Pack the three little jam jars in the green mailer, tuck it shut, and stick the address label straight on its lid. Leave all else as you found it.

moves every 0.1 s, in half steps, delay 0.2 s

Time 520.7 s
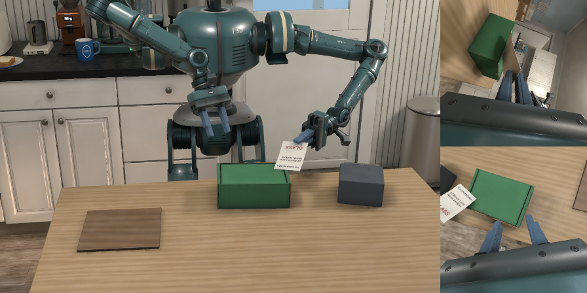C523 R501651620528585455415500447045e421568656 L556665632432510428500401486007e632623726

hold
hold
hold
R507500486500500500494 L500484500
R513500468500502500483 L496472498
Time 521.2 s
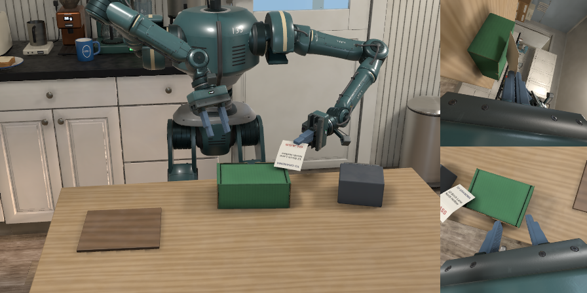C523 R501651620528585455415500447045e421568656 L556665632432510428500401486000e632623726

R518500453 L483468490500494500500
R520500448500502500483 L469476481500490500500
R518500451 L464486483501490498500
R515500463 L469494486501490498500
R512500470e518504495 L473500487500492500500
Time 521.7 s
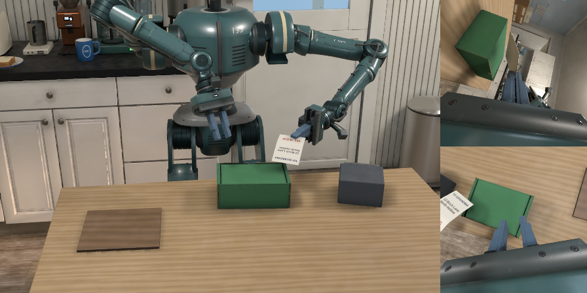C523 R504650611527585455414500448019e424571654 L553659630434510425501401486000e632624726

R512500470500502500491e519504493 L469500486498492499500
R516500461 L463502480498488499500
R519500449498502499491 L453502473499484497500e486514436
R519502449 L447504471502484496500e480514424
R515500458500502500500 L445504472502484496500
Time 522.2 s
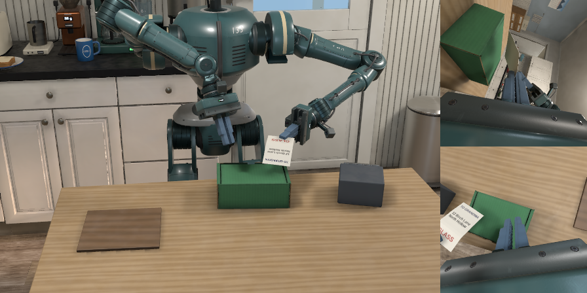C523 R508650601527585455414500449007e429574651 L544658626441510420501401487000e629632720

R509500476 L444506474502484496500
L444504474502484496500
L452502475501484498500
L463500480499488497500
L478500490
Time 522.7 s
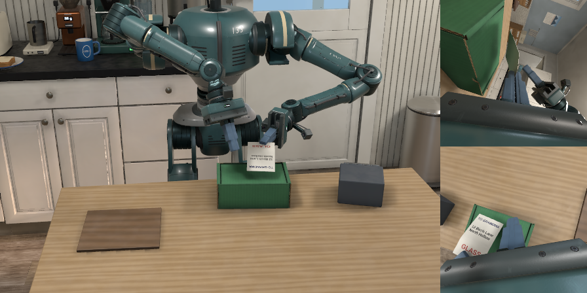C523 R511651593526585455413500450000e433577649 L530659619452512413500401486000e621639701

L491500496500498500500
hold
hold
hold
hold
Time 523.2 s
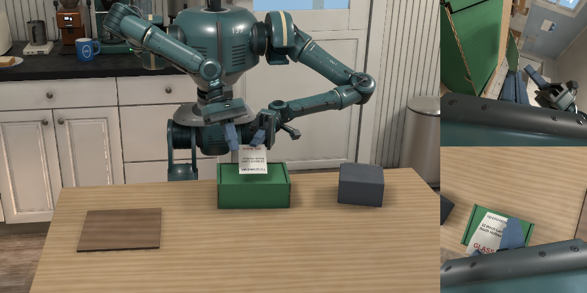C523 R511651593526585454413500450000e433577649 L523659616458513410500401486000e615643694

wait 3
R516512503 L502516501
R532526506 L504530502
R549542509 L503534504
R555550510 L501530503
R549562509 L500528500
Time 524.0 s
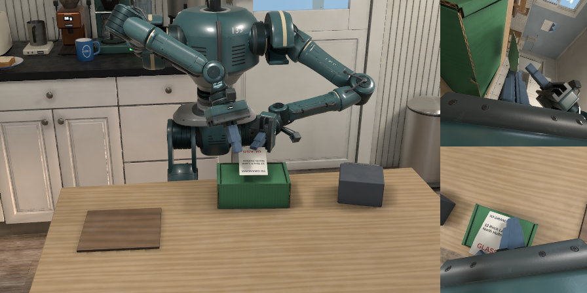C523 R513652593527585454413500450000e437579648 L523661616458513410500401486000e615645695

R534568507 L500526500
R516562503 L500516500
R505552503
R500532500e501526494
R500520500e496524494
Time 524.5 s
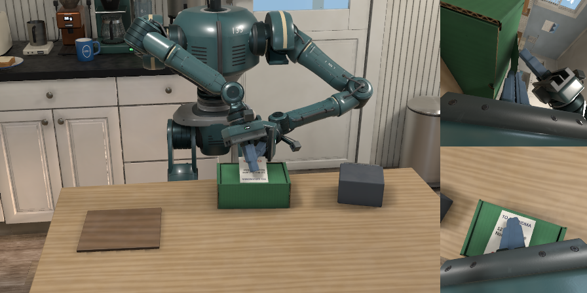C523 R525667595526585454413500450000e448588645 L524669616458512410500401486000e614648697

R500510500e495516496
L500500500500500500513
hold
hold
L500500500
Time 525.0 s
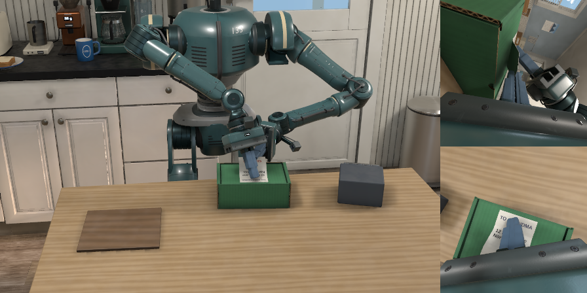C523 R525672595526585454413500450000e448592644 L524669616459513410500401486003e614648697

hold
hold
hold
L502500501
L503500504
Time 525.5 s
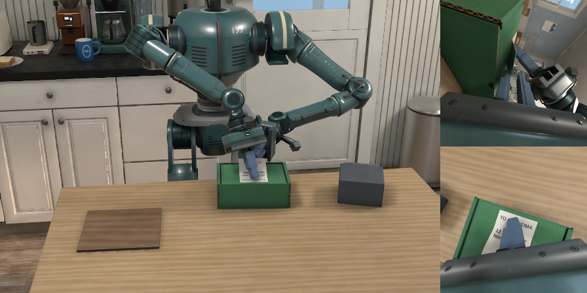C523 R525672595526585454413500450000e448592644 L524669617459513410500401486013e614648697

L505500509
L507500510
L507498510
L507498510
L505500509
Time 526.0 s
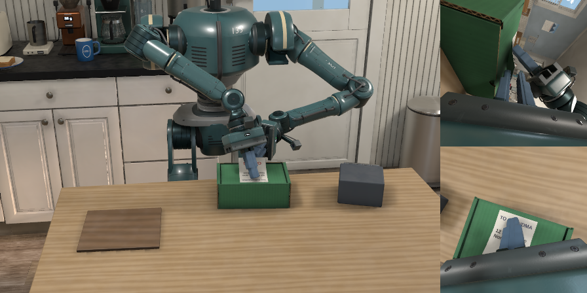C523 R525672595526585454413500450000e448592644 L525669618458513410500401486013e615648698

L505500509
L505500509
L507500510
L507500510
L506500507
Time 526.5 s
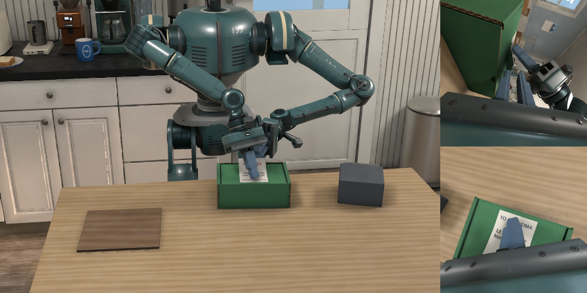C523 R525672595526585454413500450000e448592644 L526668621459513410500401486013e617647700

hold
L500500500
hold
hold
R499496502 L515494509
R500484504 L532488522500500500505
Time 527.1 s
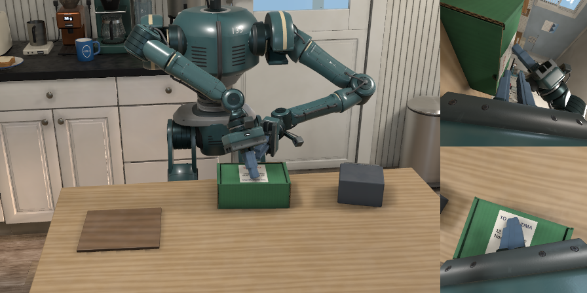C523 R525672595526585454413500450000e448592644 L527668623459513410500401486013e617646702

R500476520 L548480529
R499480539 L557478529500502500511
R499498544 L565478522
R500512533 L566480515500500500512
R500526520 L567482512
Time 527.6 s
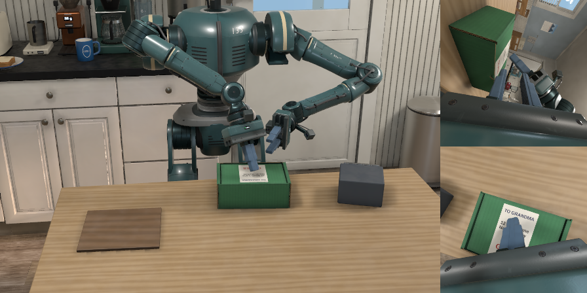C523 R525669601526585454413500450000e446588644 L538664628458513410500401486029e624639710

R500528509e510510498 L564482510500500500508
R501520503e507506499 L556484508
R500508500e502498501 L543488507
R500496500 L525496503
R500482504 L509498500
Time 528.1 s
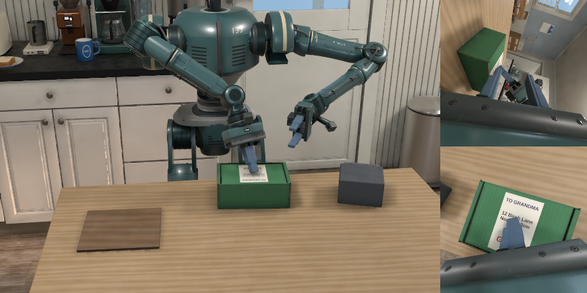C523 R525673604526585454413500450000e447589644 L554659632458513410500401486045e631626724

R499476522
R497482539 L500498500
R500498542
R501514536
R500526524
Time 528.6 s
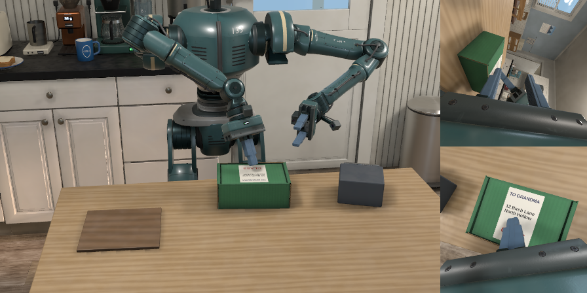C523 R525669610526585454413500450000e446585645 L556658632458513410500401486045e632623726

R499528511
R499518502
R500510500
hold
hold
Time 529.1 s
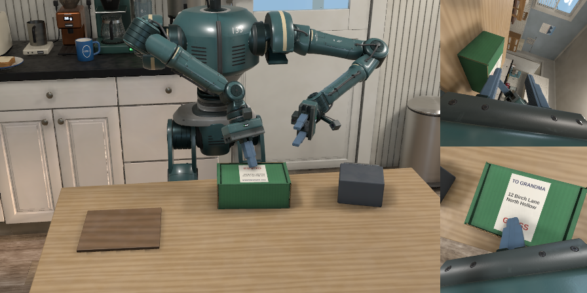C523 R525673614526585454413500450000e447587645 L556658632458513410500401486045e632623726

R501508498
R499506497
R500504496
R500504491e502498501
R501504489e502498501
R499504488e500500500
hold
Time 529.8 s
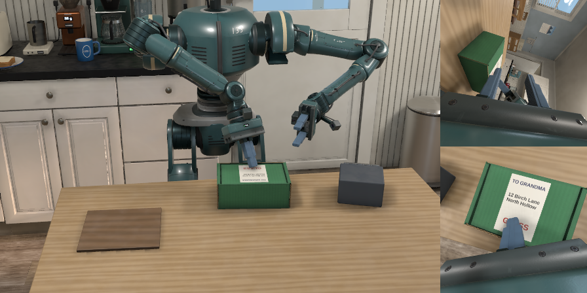C523 R525673613526585454413500450000e447587645 L556659632458513410500401486045e632623726

hold
hold
R498478495
R495454496500500500511
R480440506
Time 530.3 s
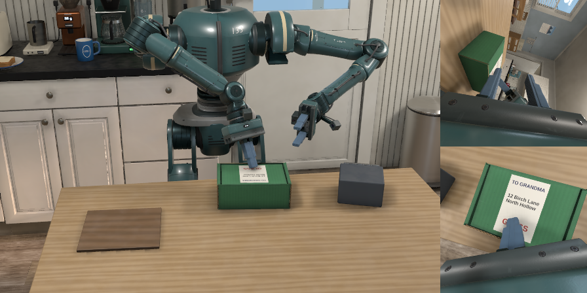C523 R525673612526585454413500450000e447587645 L556658632458513410500401486045e632623726

R460442514500500500523
R447448519e444454520
R441456523500500500518e441458523
R438460524e435464525
R439460522500500500512
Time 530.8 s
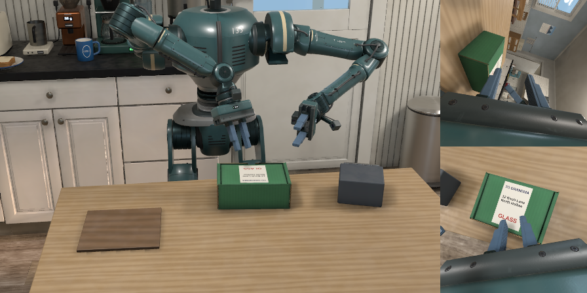C523 R516659615527585454413500450029e438577648 L556658632458513410500401486045e632623726

R448466517
R460474514
R479486508
hold
hold
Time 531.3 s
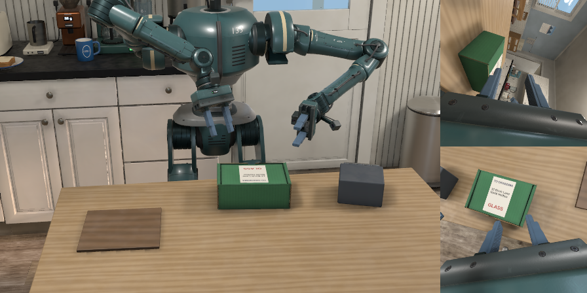C523 R503650620527585454413500450045e422570655 L556659632458513410500401486045e632623726

hold
hold
hold
hold
hold
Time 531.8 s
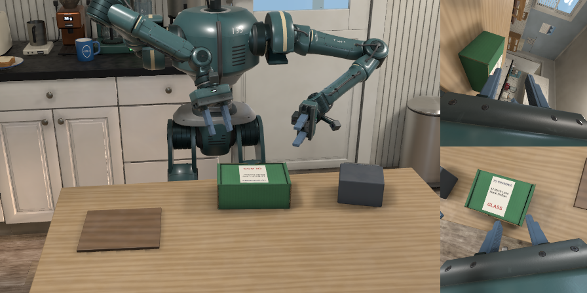C523 R502650621527585454413500450045e421570655 L556659632458513410500401486045e632623726

hold
hold
hold
hold
hold
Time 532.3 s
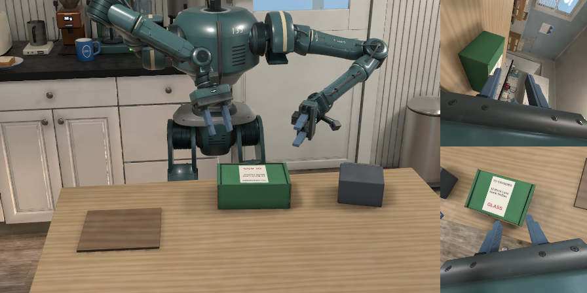C523 R502650620527585454413500450045e421570655 L556659632458513410500401486045e632623726

done
